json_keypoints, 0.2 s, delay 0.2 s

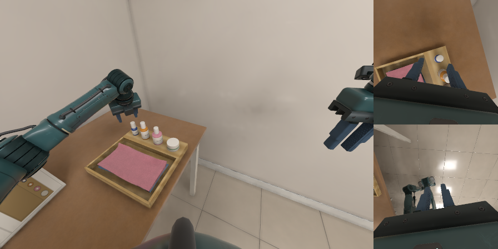R 321 -352 284, 0 1 -100, -18 -98 -1, 26. L 623 250 161, 37 24 -90, 55 -83 0, 58. Base. Camera 116 -2 503, 79 -2 -61, -2 -100 0
{"right": {"points": [321.2, -352.8, 404.2, 325.4, -329.2, 284.4, 317.3, -374.5, 284.0]}, "left": {"points": [578.9, 220.5, 268.6, 644.7, 217.4, 160.9, 601.6, 282.3, 160.9]}, "base": [0.0, 0.0, 0.000]}

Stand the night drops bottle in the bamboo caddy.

{"right": {"points": [321.0, -352.6, 404.3, 325.3, -329.1, 284.4, 317.2, -374.4, 284.1]}, "left": {"points": [513.2, 217.5, 302.8, 578.5, 214.6, 194.9, 535.3, 279.4, 195.1]}}
